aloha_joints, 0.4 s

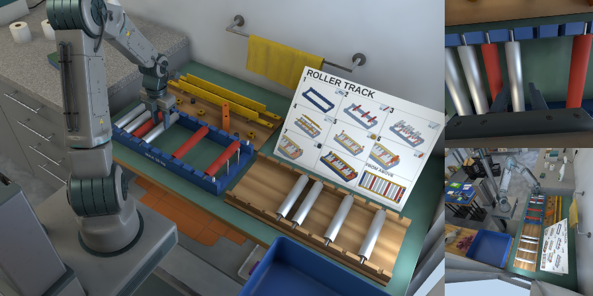R joints -42 24 -23 122 15 37 9, 444 160 77, 0 -1 -100, 0 -100 1, 36. Torso joints 476. Base. Camera -247 -539 912, 59 39 -70, 56 -83 1
[-0.738, 0.423, -0.401, 2.125, 0.261, 0.638, 0.158, 0.33, 0.476, 0.000, 0.000, 0.000]

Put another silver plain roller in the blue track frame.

[-0.589, 0.343, -0.434, 2.191, 0.225, 0.647, -0.004, 0.33, 0.476, 0.000, 0.000, 0.000]
